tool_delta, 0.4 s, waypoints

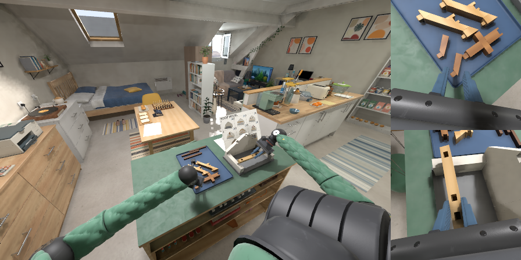R 418 652 689, -63 77 -10, -40 -22 89, 21. L 3 673 487, 18 87 46, 93 0 -37, 29. Base. Camera 1610, 0 54 84, 100 0 0

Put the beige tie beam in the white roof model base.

R493499508500500500479 L500499501 B500500500
